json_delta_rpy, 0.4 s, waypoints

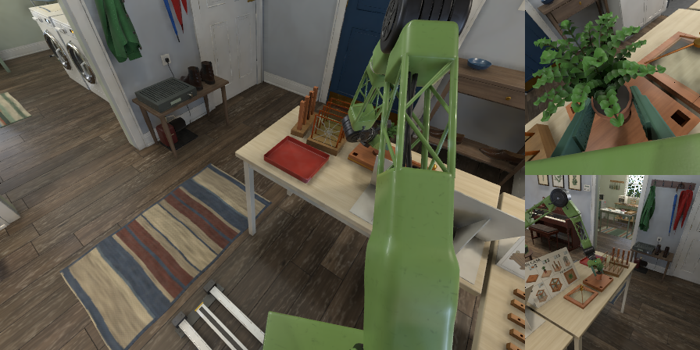R 946 -168 872, 44 -69 -57, -85 -52 -3, 56. Base. Camera 19 209 1556, 68 13 -73, 18 -98 0

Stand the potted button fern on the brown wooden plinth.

{"arm": {"position": {"x": 0.0, "y": 1.6, "z": -22.4}, "grip": 0.44}}
